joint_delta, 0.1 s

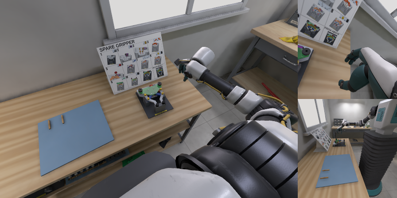R joints -4 61 105 36 -64 43, 443 -519 954, 0 0 -100, 91 -42 0, 55, tips 15 12 124, 24 82 125, 6 82 125, -10 40 66, -21 39 60. Torso joints 400. Base. Head -31 53. Camera 59 -45 1494, 51 -31 -80, -52 -85 0

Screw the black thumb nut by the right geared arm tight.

R506493498497496495499t500500500i500500500m500500500r500500499l499500499 B500500500 E500500
